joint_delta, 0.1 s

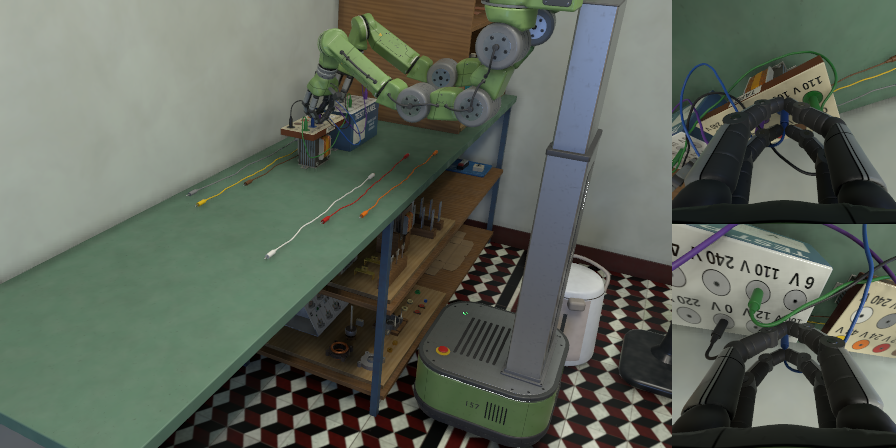R joints -7 33 31 56 137 127 38, 692 -113 182, 32 8 -94, -25 97 -1, 0, tips 18 -2 146, 18 6 148, -18 5 147, -18 -4 147. L joints -4 16 55 51 140 131 19, 641 127 178, 28 -15 -95, 50 86 1, 0, tips 18 5 147, 18 -6 148, -18 -7 147, -18 9 147. Torso joints 686. Base. Camera -277 1800 742, 40 -80 -44, -89 -46 3

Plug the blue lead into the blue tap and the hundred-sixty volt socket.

R500518481474503494503500t500539466i500444440m500447445r500553444 L499514486481498499500500t500483491i500526485m500527486r500473487 T498 B500500500
